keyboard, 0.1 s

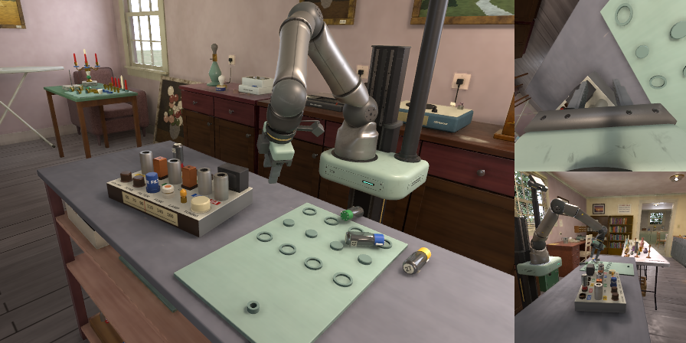R 41 321 800, -12 90 42, 21 43 -88, 47. Base. Camera 460, 1 37 93, 100 -2 0

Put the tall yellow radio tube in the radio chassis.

> d22 f6 s17 i1 q1 l4
